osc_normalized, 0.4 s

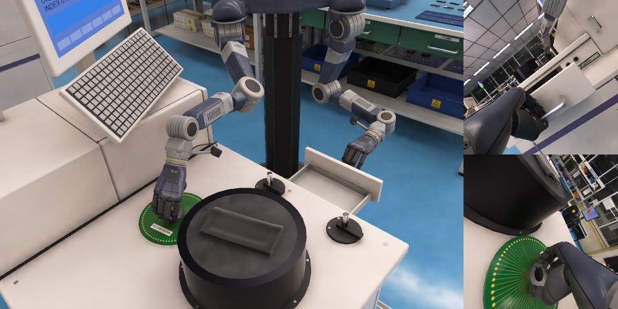R 716 -387 856, 1 -22 -97, 99 -10 3, 43, tips 15 17 124, 21 75 126, 4 75 126, -12 66 122, -28 68 109. L 415 167 721, 42 -46 -78, -54 56 -62, 0, tips 16 -38 124, 20 -53 126, 5 -53 125, -12 -54 122, -28 -53 109. Camera 1490 -171 1636, -79 -4 -61, 1 100 -8

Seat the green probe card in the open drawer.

[-0.090, -0.024, 0.203, 0.000, 0.000, 0.000, 0.41, -0.013, -0.082, 0.037, 0.002, 0.044, 0.019, -0.004, 0.020, 0.008, 0.000, 0.000, 0.000, 0.000, 0.000, 0.000, 0.000, 0.000, 0.000, 0.000, 0.000, 0.000, 1.00, 0.000, 0.000, 0.000, 0.000, 0.000, 0.000, 0.000, 0.000, 0.000, 0.000, 0.000, 0.000, 0.000, 0.000, 0.000]
